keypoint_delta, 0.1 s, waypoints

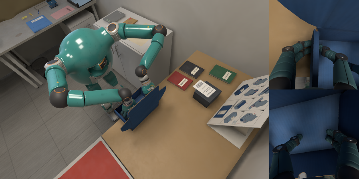R -140 858 383, 0 100 0, -82 0 -57, 64, tips 0 -41 146, 12 40 147, -12 40 146. L 14 852 449, 29 84 -45, -74 -10 -67, 13, tips 0 16 143, 12 -13 144, -12 -14 144. Base. Camera 1678, -12 83 54, 99 14 0

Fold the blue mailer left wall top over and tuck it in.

R498508499505499505498502499t500500500i500498500m500502501 L500500499509502509491500492t500482493i500516495m500517495 B500500500
